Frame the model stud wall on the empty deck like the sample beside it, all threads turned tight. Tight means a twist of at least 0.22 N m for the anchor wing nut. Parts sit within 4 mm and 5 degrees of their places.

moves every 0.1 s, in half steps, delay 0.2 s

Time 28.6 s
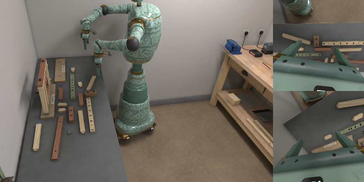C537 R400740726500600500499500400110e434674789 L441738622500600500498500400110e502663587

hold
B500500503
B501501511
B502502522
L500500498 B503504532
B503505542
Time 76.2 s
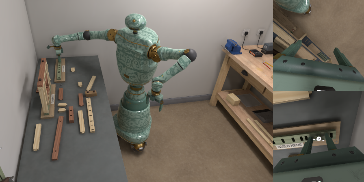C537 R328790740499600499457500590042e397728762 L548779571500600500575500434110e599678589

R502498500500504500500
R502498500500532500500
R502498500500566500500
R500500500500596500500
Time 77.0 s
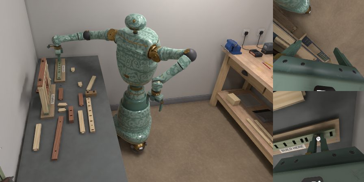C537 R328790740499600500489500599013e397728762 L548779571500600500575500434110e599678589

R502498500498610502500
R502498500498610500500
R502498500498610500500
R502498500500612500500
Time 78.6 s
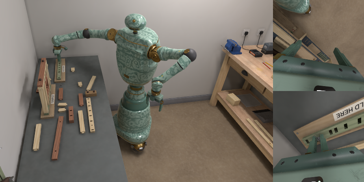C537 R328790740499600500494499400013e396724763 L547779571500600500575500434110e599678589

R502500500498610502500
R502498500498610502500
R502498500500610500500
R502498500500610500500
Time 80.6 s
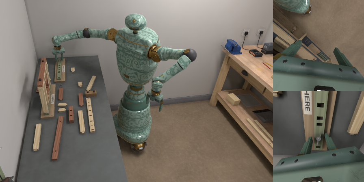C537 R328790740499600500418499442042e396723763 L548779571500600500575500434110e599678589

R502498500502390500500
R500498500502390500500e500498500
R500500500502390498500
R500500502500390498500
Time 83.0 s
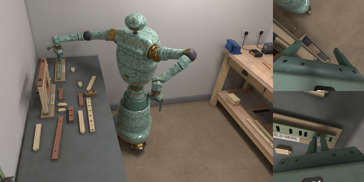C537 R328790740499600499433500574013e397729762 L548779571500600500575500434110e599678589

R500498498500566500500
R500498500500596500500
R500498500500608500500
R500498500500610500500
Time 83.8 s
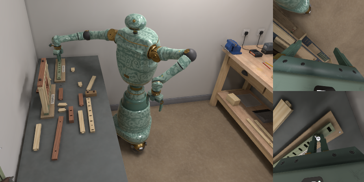C537 R328790740499600500530501595013e397728762 L548779571500600500575500434110e599678589

R500498500498610502500
R500498500500612500500
R502498500500610500500
R502498500500610500500
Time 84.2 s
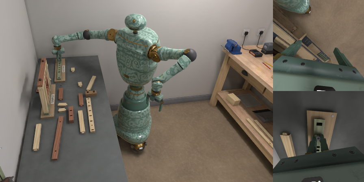C537 R328790740499600499591501542013e397726762 L548779571500600500575500434110e599678589

R502498500500610500500
R502498500498612500500
R502498500498612502500
R502498500500610500500
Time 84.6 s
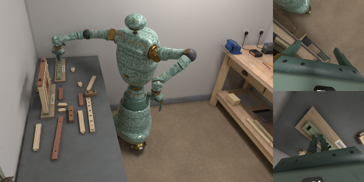C537 R328790740499600500592500462013e397725762 L547779571500600500575500434110e599678589

R502498500500610500500
R502498500498610500500
R502498500498610500500
R502498500500612500500
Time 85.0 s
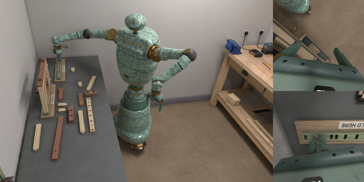C537 R328790740499600500534500406013e397724763 L547779571500600500575500434110e599678589

R502498500500612500500
R502498500498610500500
R502498500498610500500
R502498500500610500500
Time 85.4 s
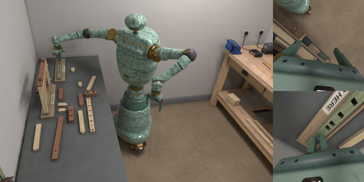C537 R328790740499600500454500411013e396724762 L547779571500600500575500434110e599678589

R502498500500610500500
R502498500500612502500
R502498500500612502500
R502498500498602500500
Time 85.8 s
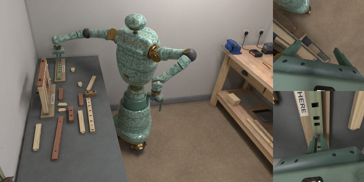C537 R328790740500600500404500473013e396723762 L548779571500600500575500434110e599678589

R502498500498564500500
R502498500500524500500
hold
hold
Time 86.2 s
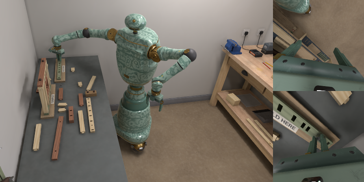C537 R328790740499600499409500541013e396722763 L548779571500600500575500434110e599678589

R502498500500488500529
R502498500500470500500
R502498500500436500500
R500500500502406500500
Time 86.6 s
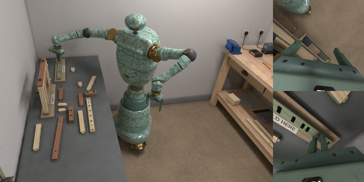C537 R328790740499600499408500540017e396722763 L547779571500600500575500434110e599678589

R500500500502392500500
R500500500500390500500
R500500500500390500500e498496500
R500498500500390500500
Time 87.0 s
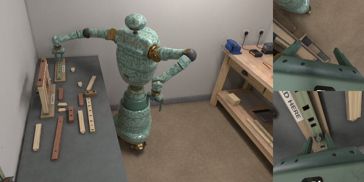C537 R328790740499600500402499480042e396723763 L548779571500600500575500434110e599678589

R500498500502390500500
R502500500502390500500
R502500500500390498500
R500498502500390498500
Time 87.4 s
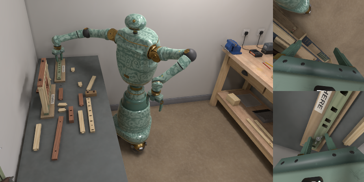C537 R328790740499600499449499414042e396722763 L548779571500600500575500434110e599678589

R500498500500390500500
R500500500500390500500
R500500500502390500500
R502500500502390500500
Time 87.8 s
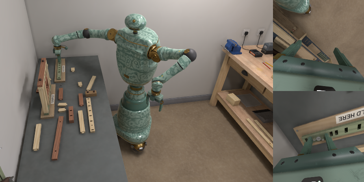C537 R328790740499600499528499404042e396723763 L548779571500600500575500434110e599678589

R500498500500390500500
R500498502500390500500
R500500500500390500500
R502500500502390500500
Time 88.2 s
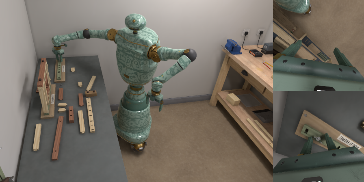C537 R328790740499600499590500455042e397725763 L548779571500600500575500434110e599678589

R500498500502390500500
R500498500500390500500
R500500500500390500500
R500500500502390500500
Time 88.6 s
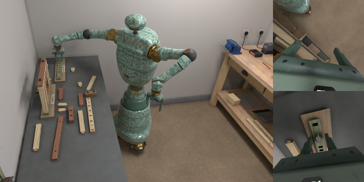C537 R328790740499600500593501535042e397726762 L548779571500600500575500434110e599678589

R500498500500390500500
R502500500500390500500
R502500500500390500500
R500500500500390500500
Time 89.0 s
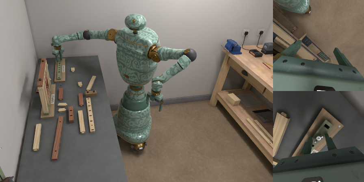C537 R328790740499600499537501593042e397727762 L548779571500600500575500434110e599678589

R500500500502390500500
R500500500502396500460
R500498502500430500460
R500498502500466500460
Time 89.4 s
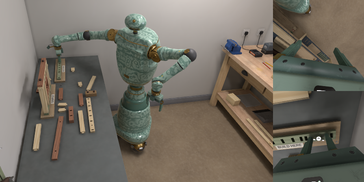C537 R328790740499600500457500590042e397728762 L548779571500600500575500434110e599678589

R502498500500488500500
hold
hold
hold
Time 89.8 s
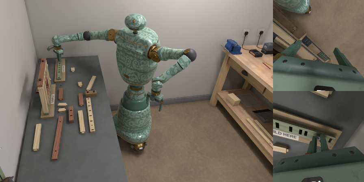C537 R328790740499600500429500571013e397729762 L547779571500600500575500434110e599678589

hold
R502498500500516500500
R502498500500538500500
R502498500500570500500
R502500500498596500500
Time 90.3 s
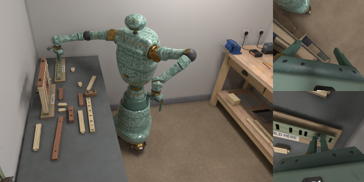C537 R328790740499600500435500576013e397729762 L547779571500600500575500434110e599678589

R502500500498610500500
R502498500500612500500
R502498500500612500500
R502500500500612500500
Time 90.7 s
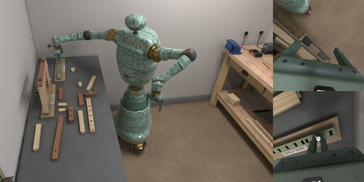C537 R328790740499600499500501600013e397728762 L548779571500600500575500434110e599678589

R502498500498612500500
R502498500498612500500
R502498500500610500500
R502500500500610500500
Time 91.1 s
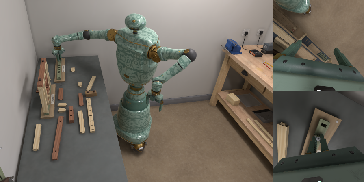C537 R328790740499600499574501567013e397727762 L548779571500600500575500434110e599678589

R502498500500612500500
R502498500498612500500
R502498500498612500500
R502498500500612500500
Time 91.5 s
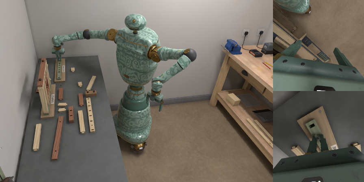C537 R328790740499600500600501490013e397726762 L547779571500600500575500434110e599678589

R502498500500612500500
R502498500500610500500
R502498500500610500500
R502498500498612502500
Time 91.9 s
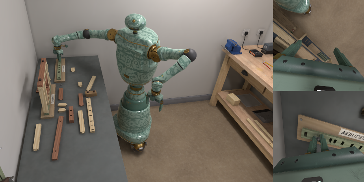C537 R328790740499600500560500420013e397725763 L547779571500600500575500434110e599678589

R502498500498612502500
R502498500500612500500
R502498500498612500500
R502500500498608500500
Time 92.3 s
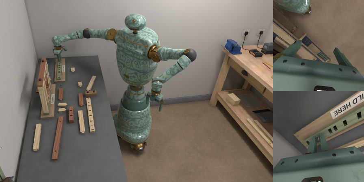C537 R328790740499600500481499402013e397724763 L548779571500600500575500434110e599678589

R502498500500588500500
R502498500500568500500
R502498500498560500500
R502498500498558500500
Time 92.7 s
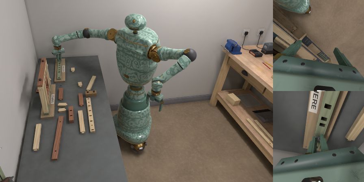C537 R328790740499600500421499438013e396723763 L548779571500600500575500434110e599678589

R502498500500544500500
R502498500500490500500
R502498500500476500500
hold
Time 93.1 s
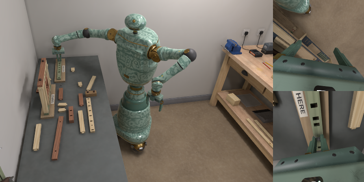C537 R328790740499600499406499466014e396723763 L547779571500600500575500434110e599678589

hold
hold
R502498500500512500500
R502498500500524500500
R502498500500526500500
